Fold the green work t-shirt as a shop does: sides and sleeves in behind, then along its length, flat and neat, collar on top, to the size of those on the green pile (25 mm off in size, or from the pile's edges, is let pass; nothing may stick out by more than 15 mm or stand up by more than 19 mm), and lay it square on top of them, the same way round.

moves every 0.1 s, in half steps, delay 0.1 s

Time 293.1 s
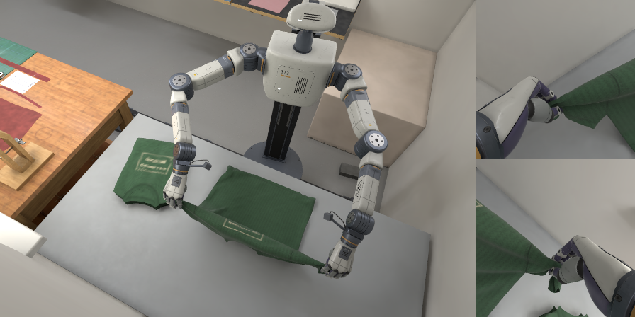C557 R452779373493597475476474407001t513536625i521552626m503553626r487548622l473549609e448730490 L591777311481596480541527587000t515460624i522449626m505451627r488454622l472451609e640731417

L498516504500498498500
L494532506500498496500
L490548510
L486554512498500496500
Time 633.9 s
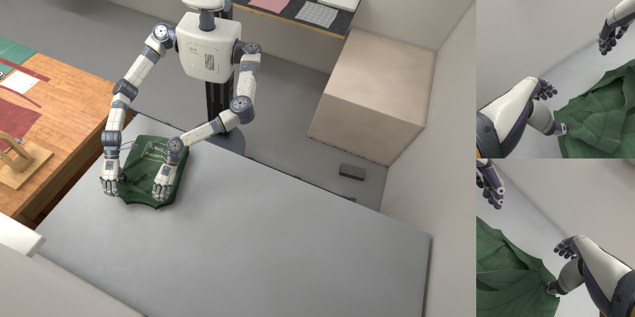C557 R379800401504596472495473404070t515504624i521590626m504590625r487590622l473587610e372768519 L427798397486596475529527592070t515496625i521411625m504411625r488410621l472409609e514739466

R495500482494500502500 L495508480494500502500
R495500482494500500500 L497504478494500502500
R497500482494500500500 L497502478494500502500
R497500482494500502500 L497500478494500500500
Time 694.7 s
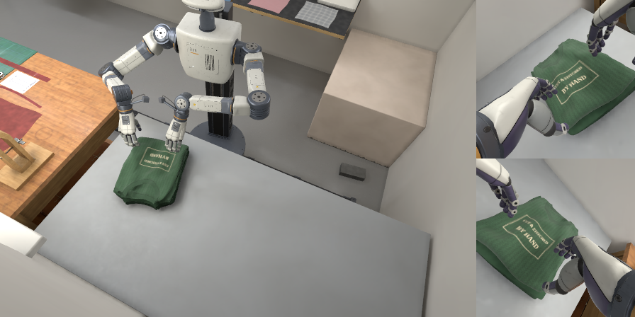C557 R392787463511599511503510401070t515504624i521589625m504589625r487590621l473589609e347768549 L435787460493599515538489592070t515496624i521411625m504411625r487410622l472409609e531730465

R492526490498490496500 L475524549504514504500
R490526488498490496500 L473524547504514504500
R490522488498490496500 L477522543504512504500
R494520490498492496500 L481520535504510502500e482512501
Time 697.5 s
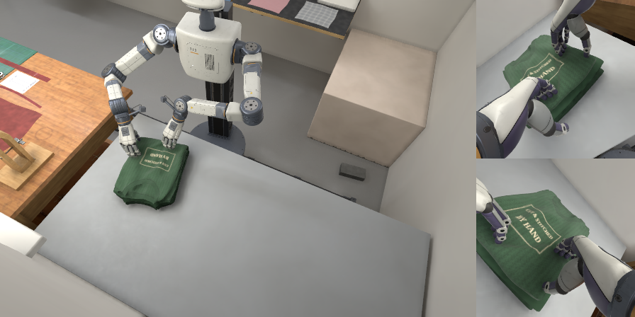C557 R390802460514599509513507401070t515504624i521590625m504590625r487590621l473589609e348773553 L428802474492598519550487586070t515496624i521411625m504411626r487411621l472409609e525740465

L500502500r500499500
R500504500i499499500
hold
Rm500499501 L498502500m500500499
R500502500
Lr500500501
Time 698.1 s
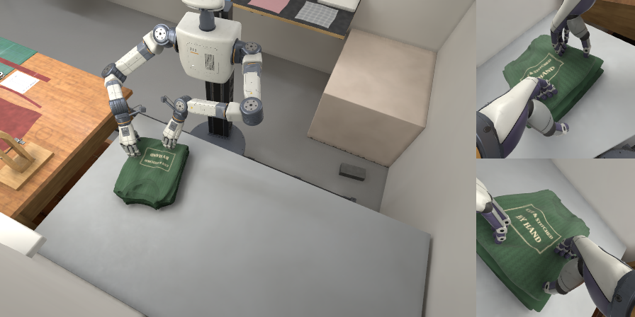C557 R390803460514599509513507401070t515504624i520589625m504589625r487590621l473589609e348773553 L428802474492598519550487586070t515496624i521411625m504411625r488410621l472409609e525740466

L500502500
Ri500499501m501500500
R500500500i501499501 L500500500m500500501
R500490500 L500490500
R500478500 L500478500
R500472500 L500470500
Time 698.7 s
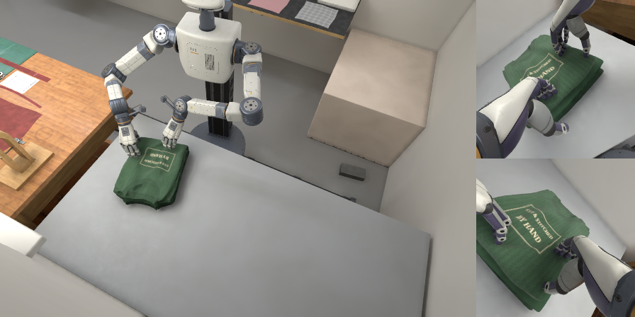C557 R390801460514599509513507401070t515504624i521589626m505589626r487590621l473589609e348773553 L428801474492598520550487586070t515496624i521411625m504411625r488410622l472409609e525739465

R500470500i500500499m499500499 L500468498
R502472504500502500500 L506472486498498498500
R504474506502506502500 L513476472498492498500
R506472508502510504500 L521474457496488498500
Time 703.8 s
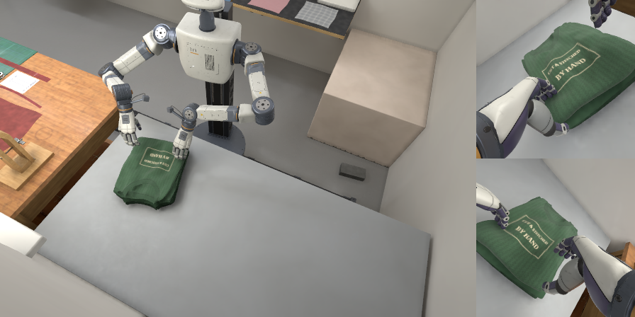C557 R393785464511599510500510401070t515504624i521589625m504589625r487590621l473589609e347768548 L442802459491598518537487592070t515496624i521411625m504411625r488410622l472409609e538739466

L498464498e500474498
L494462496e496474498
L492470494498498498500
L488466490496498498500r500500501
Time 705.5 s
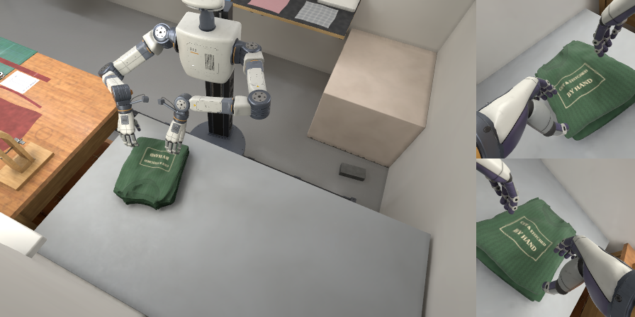C557 R391785459510599508499508400070t515504624i521589625m504589625r487590621l473589609e349767545 L436784451493599510534492594070t515496624i521411625m504411625r488410622l472409609e531728466

R486488438490502502500 L490490438490500502500
R486488440490502502500 L492490438490500502500
R488490446490500502500 L490490446492498502500
R489492456492500502500 L493492456492498502500
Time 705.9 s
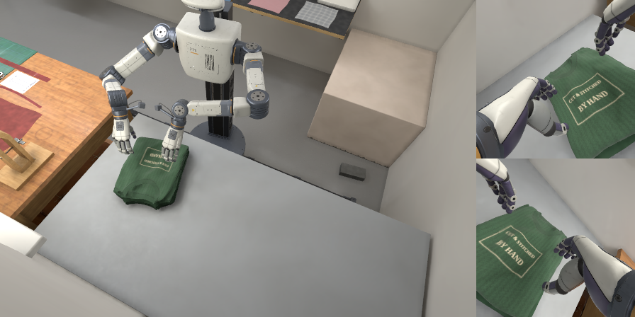C557 R389782447509600501498502400070t515504624i521589625m504589625r487590621l473589609e352766538 L434782438492600504533499594070t515496624i521411625m504411625r488410622l472409609e530728465

R493496474 L495496474
R496498490
R500500500498500500500
hold
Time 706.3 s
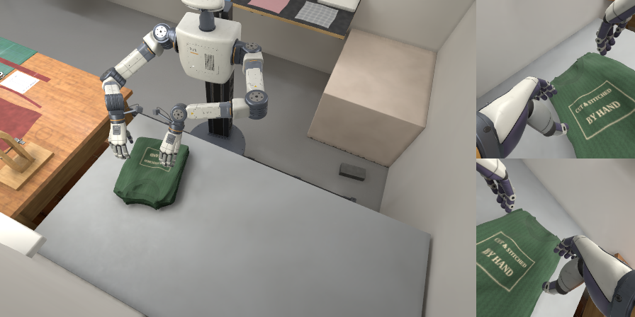C557 R387781442508600499498499400070t515504624i521589625m504589625r487590621l473589609e353766537 L433781434491600501533502594070t515496624i521411625m504411625r488410622l472409609e529728465

R500500500
R498498490498502500500 L500498490498500500500
R495496474496500500500 L497496474496500500500e494492500
R493494458492500500500 L493494458492500500500
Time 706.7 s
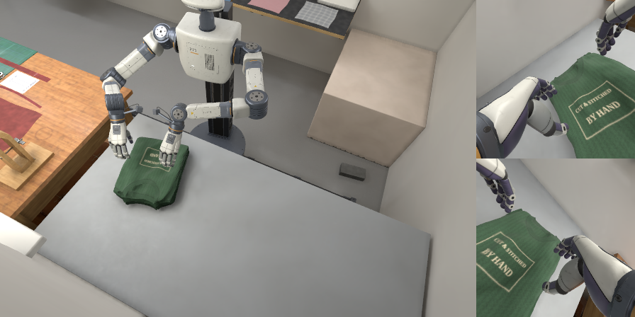C557 R387781441508600498498498400070t515504624i521589625m504589625r487590621l473589609e354766536 L433781432491600500533503594070t515496624i521411625m504411625r488410622l472409609e529728465

R490494446490500500500 L490494446490500500500
R488494440490500502500 L488494440490500502500
R488494438490500502500 L490494438490500502500
R490492442490500502500 L490494442490500502500
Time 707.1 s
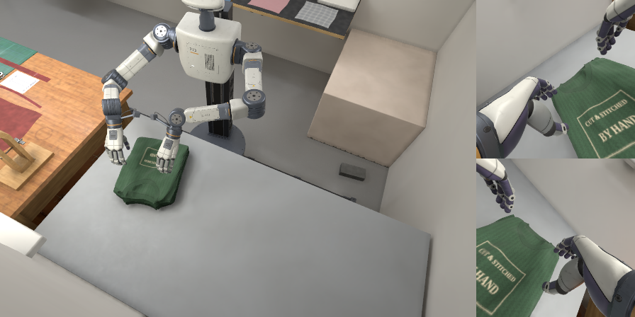C557 R385780429507599492498492400070t515504624i521589625m504589625r487590621l473589609e358764530 L431780421490599494533509594070t515496624i521411625m504411625r488410622l472409609e525728465

R493494450490502500500 L493494450492500502500e484496500
R493494466492502500500 L495494466494500502500e490496500
R498498484 L498496484496500500500
R498500496498500502500
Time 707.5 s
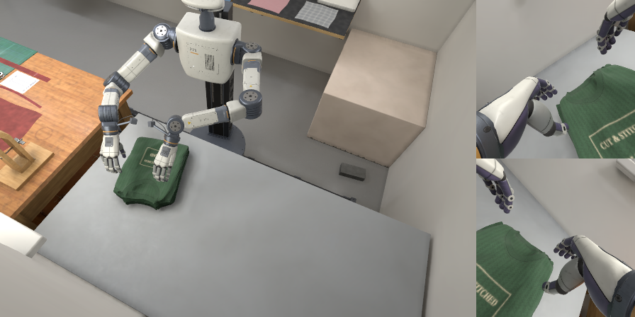C557 R383779420507599486498486401070t515504624i521589625m504589625r487590621l473589609e361763526 L430779412489599490533513594070t515496624i521411625m504411625r488410622l472409609e523728465

R500500500 L500500500
hold
R500502500 L500502500
R500514502506498498500 L500514500506500500500
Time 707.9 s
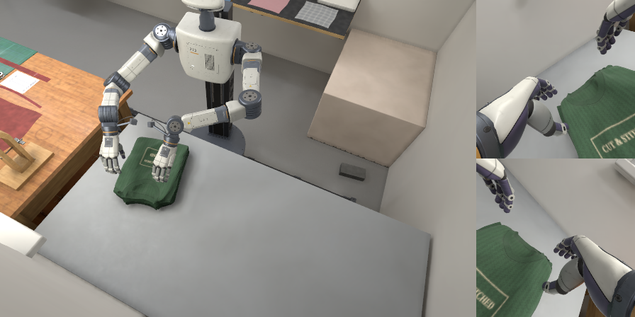C557 R383779420506599486498486401070t515504624i521589625m504589625r487590621l473589609e361763526 L430779412490599489533514593070t515496624i521411625m504411625r488410622l472409609e523728465

R500528504512496496500 L502528500512502500500
R500536502516496494500 L502536498516504500500
R500538502518496493500 L504538498518504501500
R500536502516496496500 L504536500518504501500
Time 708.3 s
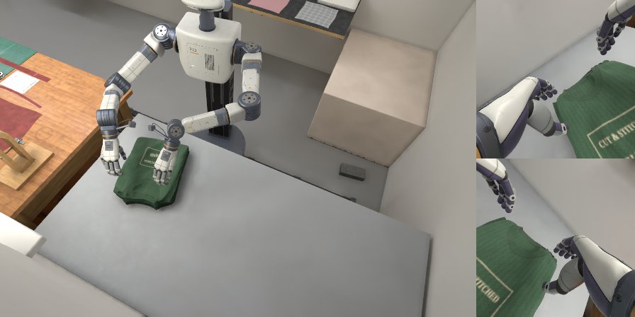C557 R383785421510599496500496400070t515504624i521589625m504589625r487590621l473589609e362764524 L430785412490599499535504594070t515496624i521411625m504411625r488410622l472409609e522732465

R500534504516496496500 L504536500516504500500
R500534504516496496500 L502536502516504500500
R498534504516496496500 L502534500516502500500
R498530502 L502530500
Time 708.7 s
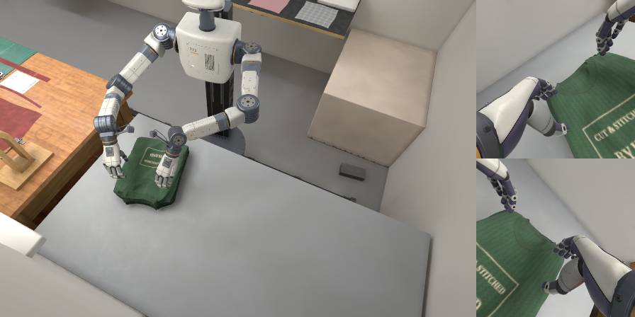C557 R383792422513599507503507400070t515504624i521589625m504589625r487590621l473589609e365763522 L431793413490599512537493593070t515496624i521411625m504411625r488410622l472409609e520737465

R500526500 L500524500
R500526500e498504504 L500522500e496504500
R500526500 L500524500
R500524500 L500524500
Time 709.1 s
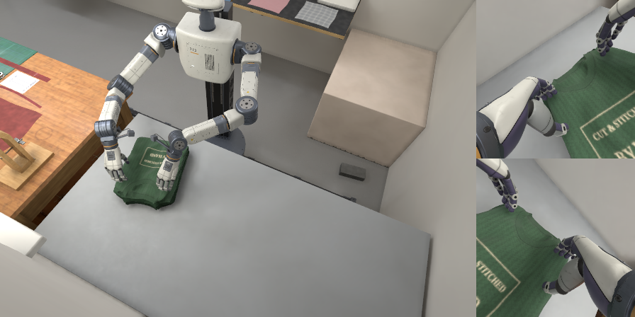C557 R383798422514599508504508400070t515504624i521589625m504589625r487590621l473589609e365764522 L431797413490599513537492593070t515496624i521411625m504411625r488410622l472409609e519738466

R502522500 L500522500
R500514500
L500504500
hold
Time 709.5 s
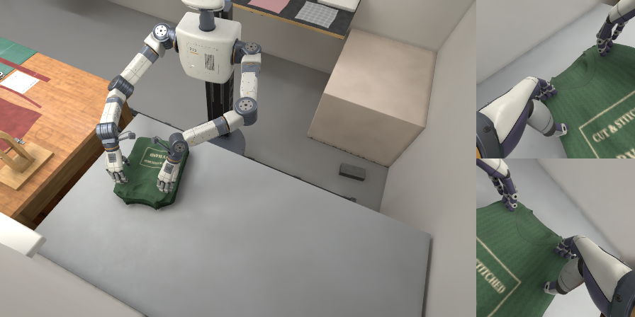C557 R383801422514599509504508400070t515504624i521589625m504589625r487590621l473589609e366766523 L431800413490599513537492593070t515496624i521411625m504411625r488410622l472409609e519740466

hold
hold
R500502500 L500502500
R500504500 L500504500
R500506500 L500506500502502500500
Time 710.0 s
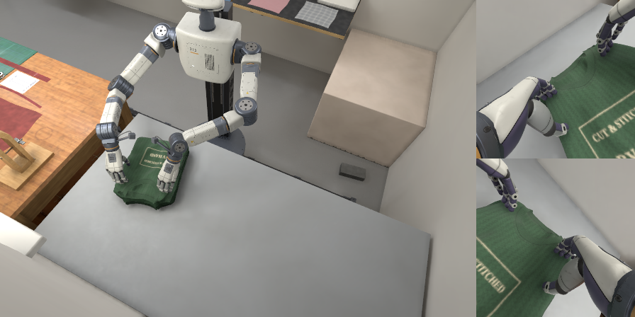C557 R383801422514599508503508400070t515504624i521589625m504589625r487590621l473589609e366766523 L431801413490599513537492593070t515496624i521411625m504411625r488410622l472409609e519740466

R500506500 L500508500
R500508500502500500500 L500508500
R500508500 L500508500
R500508500 L500506500
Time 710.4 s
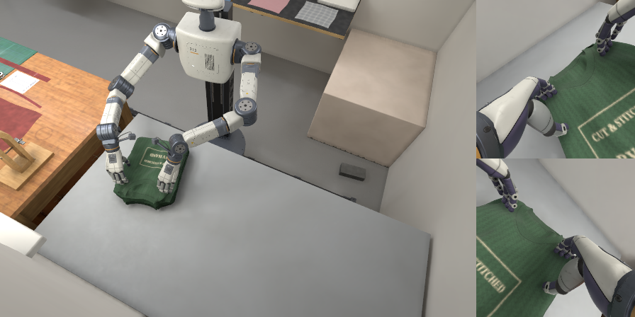C557 R383803422514599509503509400070t515504624i521589625m504589625r487590621l473589609e366766523 L431802413490599514538491592070t515496624i521411625m504411625r488410622l472409609e519741466

R500508500 L500506500
L500506500
hold
hold
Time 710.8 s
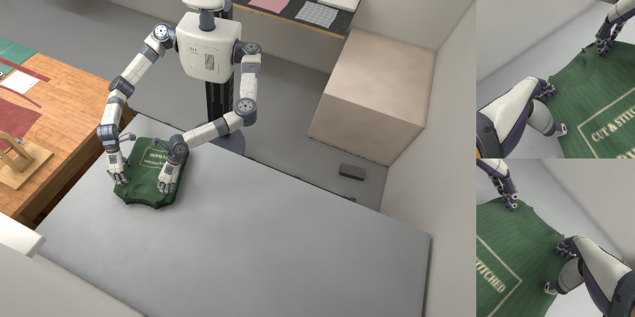C557 R383803422514599509503509400070t515504624i521589625m504589625r487590621l473589609e366767523 L431803413490599513538491592070t515496624i521411625m504411625r488410622l472409609e519742466

hold
R500502498i499501500
R500504496 L500502498
R500504496
R500504496 L500502496
R498502494m500500501 L500502496
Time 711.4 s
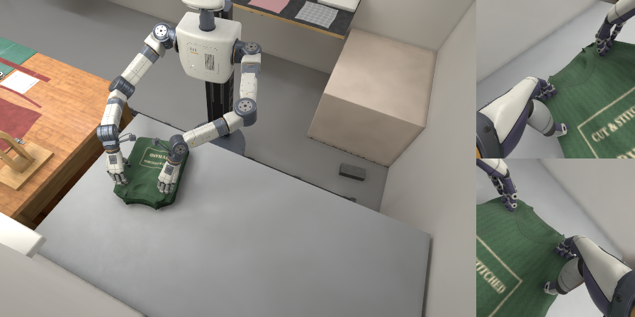C557 R383804422514599509503509400070t515504624i520589625m504589625r487590621l473590609e367767522 L431803413490599513538491592070t515496624i521411625m504411625r488410622l472409609e519742466

R498502494 L500504496m499499501
R498504492i501501501m500501501 L500504496
R500504492 L500502494
R500504492t499501500 L500504494
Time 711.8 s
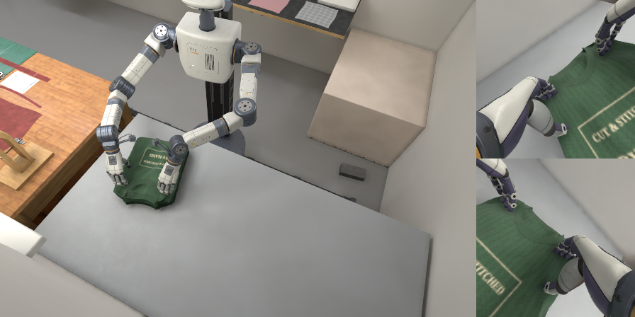C557 R383804421514599509503509400070t515504624i521590626m504588626r487590621l473590609e368766521 L431803412490599513538491592069t515496624i520411625m504412626r488411622l472409609e518742466

R498504492 L500504494m500498500
R498504492i500499499m500502500 L500504494
R500504492 L500504492m500497500
R500504494m500503500 Lm500496500
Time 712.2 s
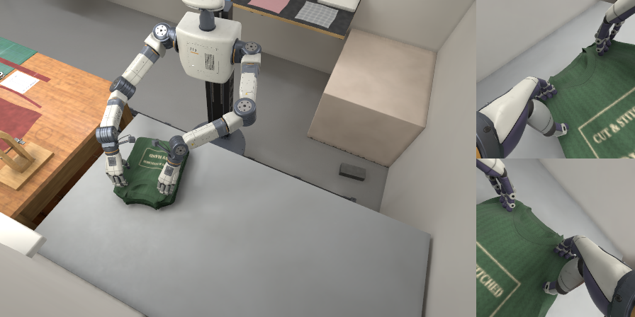C557 R383804420514599509503509400069t515504624i521589626m504588626r487590621l473590609e369766520 L431803411490599513538491592069t515496624i521411625m504412625r488411622l472409609e518742466

R498504494t500501500 L500502494
R498504494
R500504494 L500504496
R500504494m500503500
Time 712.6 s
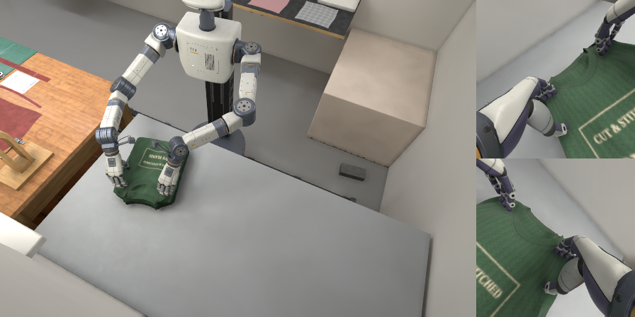C557 R383804419514599509504509400069t515504624i521589625m504589625r487590621l473590609e369765519 L431803410490599513538491592070t515496624i521411625m504411625r488411622l472409609e517742466

Lm499496500
Lm499496501
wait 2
Rt501501500
R500496498 L500496496
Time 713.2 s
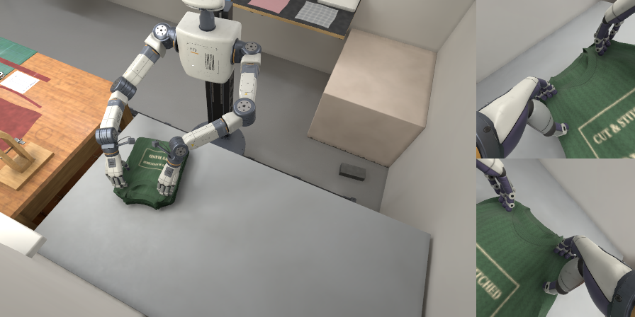C557 R383804418514599509503509400070t515504624i521589625m504590625r487590621l473590609e370765519 L431803410490599513538492592070t515496624i520411625m504411625r488411622l472409609e517742466

R500484498 L500484496
R498472498 L500472498
R500464500t500499500m500499500 L498466500
R512468498502502498500m500498500 L504466504498502500500m500502499
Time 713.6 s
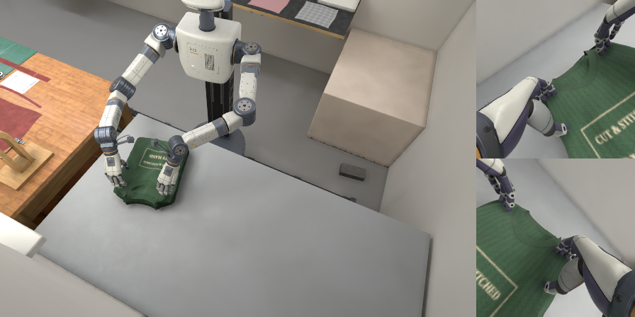C557 R383800418514599509503509400070t515505624i521589625m504591625r487590621l473590609e369763519 L431799410490599513538491592071t515496624i520411625m503407626r488411622l472409609e518740466

R530478493506502498500 L510468508496506500500m501503499
R552486487510504500500 L520468509494508498500
R568488482512504500500 L528466511494510498500
R574486482514506500500 L530462513494512498500
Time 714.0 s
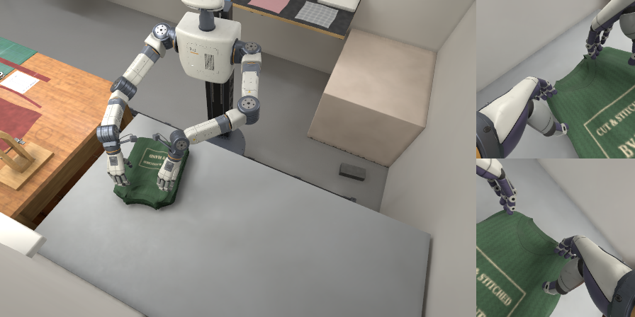C557 R392796416515598515501515401070t515504624i521589625m504590625r487590621l473590609e374760513 L434792412491599510542494590070t515496624i520411625m504410625r488411622l472409609e524737465

R576484482514506498500 L530460515492512500500e544474499
R570486482514506498500 L526462515492510500500
R560490484512504500500 L524468511494508500500
R542496489508504500500 L516478508496506498500
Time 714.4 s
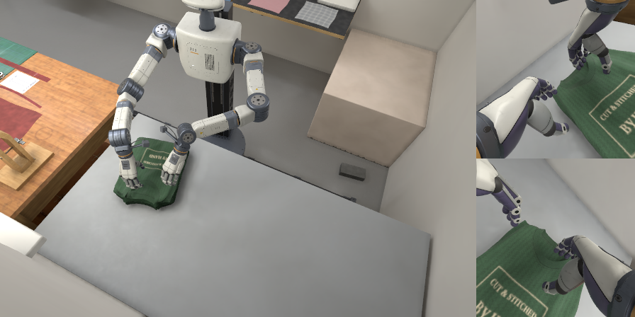C557 R406793413517596524497524403070t515504624i521589625m504590625r487590621l473590609e386754506 L440784414492600505549499587070t515496624i520411625m504410625r488411622l472409609e533732466

R520510495
R504520498 L500498502500502500500
R498528500
R500528500
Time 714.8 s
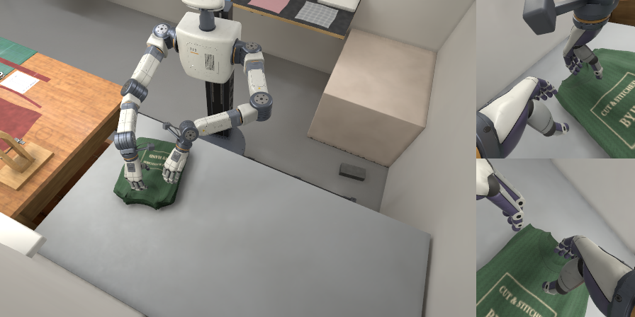C557 R408796412518595525496526403070t515504624i521589625m504590625r487590621l473590609e389754505 L441783415493600504550500586070t515496624i520411625m504410625r488411622l472409609e534732466

R500526500
R500518500
hold
hold
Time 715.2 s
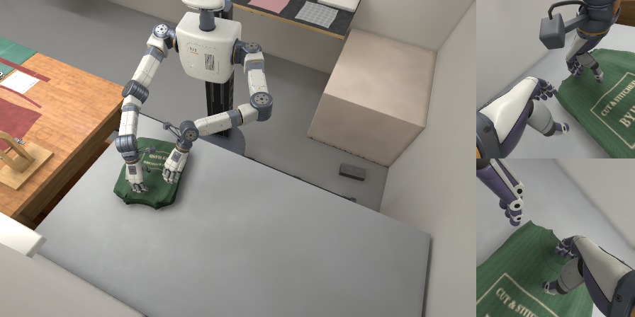C557 R409800412517595525497526403070t515504624i521589625m504590625r487590621l473590609e389756505 L441783415492600505550500586070t515496624i520411625m504410625r488411622l472409609e534732466

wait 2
R500500500
R500504500
R500506500
R500508500
R500508500500498500500
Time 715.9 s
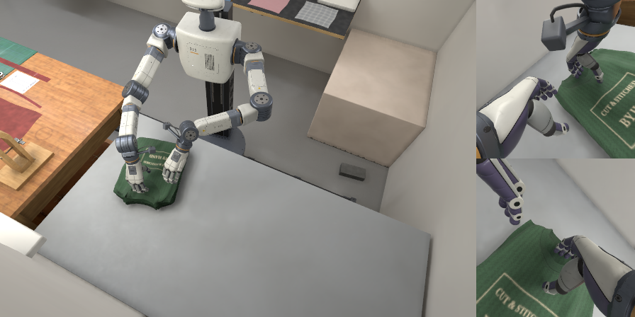C557 R408801412517595525496526403070t515504624i521589625m504590625r487590621l473590609e389757505 L441783415492600505550500586070t515496624i520411625m504410625r488411622l472409609e534732466

R500508500
R502508500
R502508500
R500508502
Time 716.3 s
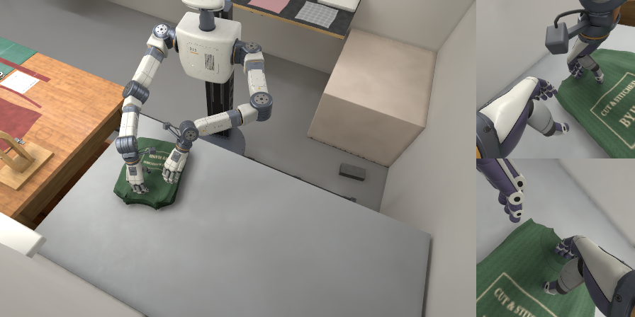C557 R409803412517595525497526403070t515504624i521589625m504590625r487590621l473590609e390757505 L441783415492600505550500586070t515496624i520411625m504410625r488411622l472409609e534732466

R500508502
R500508502
R500500500
hold
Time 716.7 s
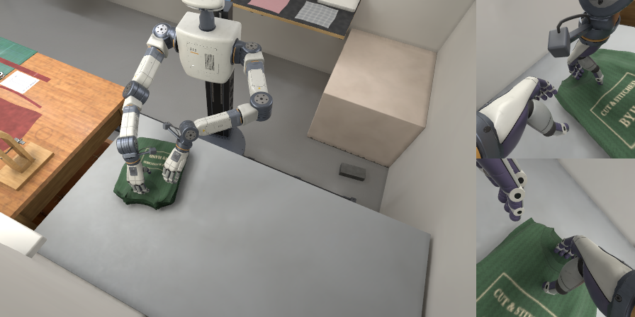C557 R409803412517596524497525403070t515504624i521589625m504590625r487590621l473590609e389758505 L441783415492600505550500586070t515496624i520411625m504410625r488411622l472409609e534732466

Ri500501500
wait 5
R500502500
hold
R500504500m499499500
Ri499500501
R500504498
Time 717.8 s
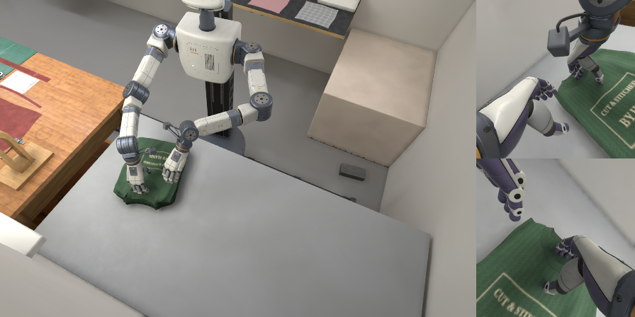C557 R409803412517595524497525403070t515504624i521589625m504589625r487590621l473590609e389758505 L441783415492600505550500586070t515496624i520411625m504410625r488411622l472409609e534732466

hold
R500504496i500501500
R498504496
R498504494502500502500m500501500
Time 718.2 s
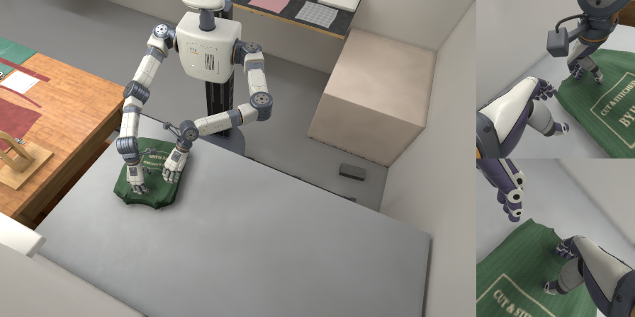C557 R409803412517595524497525403068t515504624i520588626m503588625r487589621l473590609e390757505 L441783415492600505550500586070t515496624i520411625m504410625r488411622l472409609e534732466

R498504494i501503499
R500504494m501502501
R498504494m501503501r500501501
R498504492i500504499
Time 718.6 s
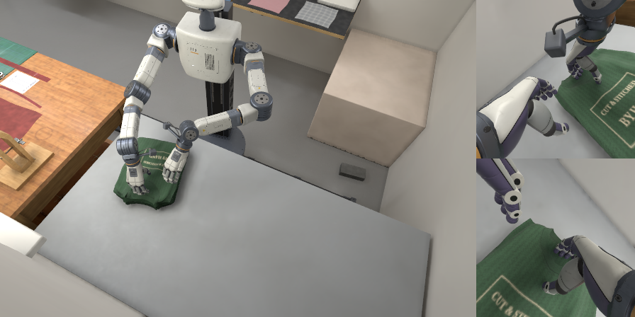C557 R408803411516595525497526403068t515504624i521588625m504587625r488589621l473590609e392756504 L441783415492600505550500586070t515496624i520411625m504410625r488411622l472409609e534732466

hold
R500506494m500505500
R500506494r500502500
R500506492i500502500
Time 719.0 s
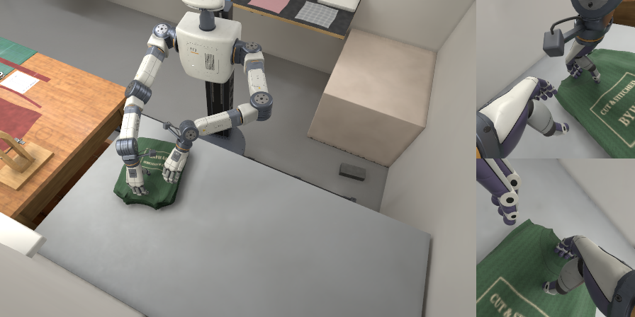C557 R408803410516595525497526403069t515504624i521590625m505587625r488588622l473590609e393754503 L441783415492600504550500586070t515496624i520411625m504410625r488411622l472409609e534732466

Rm499506500r500503500
R498504494i500502501
Rm499506501r499504499
hold
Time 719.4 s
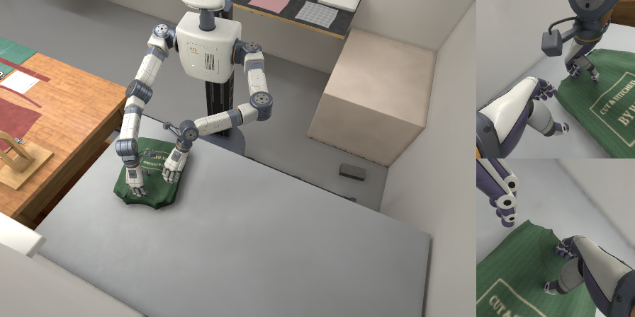C557 R408803409516596525497526403070t515504624i521590626m504589625r488590622l473590609e395753502 L441783415492600505550500586070t515496624i520411625m504410625r488411622l472409609e534732466

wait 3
Ri500501499
Rr501500500
hold
Rm500505500r500499501
R500506500
hold
Ri499501500r500499500
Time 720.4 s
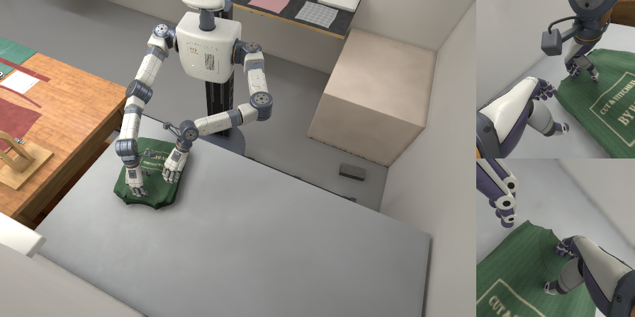C557 R408803409516596525497525403070t515504624i520590625m504589625r487591622l473590609e395753502 L441783415492600505550500586070t515496624i520411625m504410625r488411622l472409609e534732466

hold
Rr500498500
hold
Ri500500501
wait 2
R500494500i501500500
R500480500
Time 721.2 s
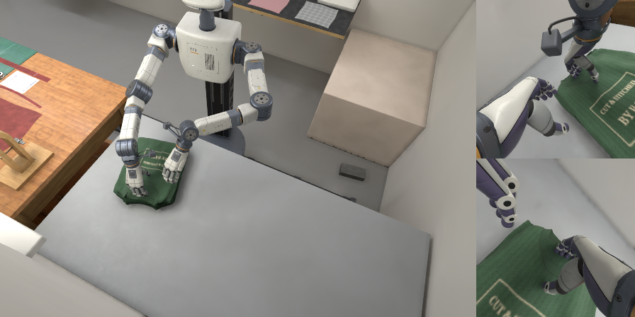C557 R408803409516596525497525403071t515504624i521590626m504591625r487590622l473590609e394753502 L441783415492600505550500586070t515496624i520411625m504410625r488411622l472409609e534732466

R498468498
R498464500m500499500
R490466504496500500500m500496500
R480472511490500502500r500501500
